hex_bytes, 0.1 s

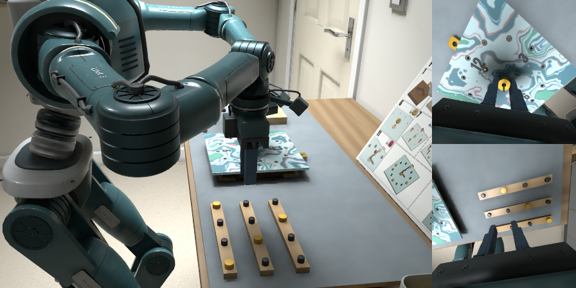R 59 377 707, 1 100 0, 11 0 -99, 31. L 89 438 976, 1 100 0, -86 1 -50, 23. Base. Camera 498, 0 41 91, 100 0 0

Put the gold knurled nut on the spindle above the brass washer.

800800800800800800B8B800800800800800800E0E800800800
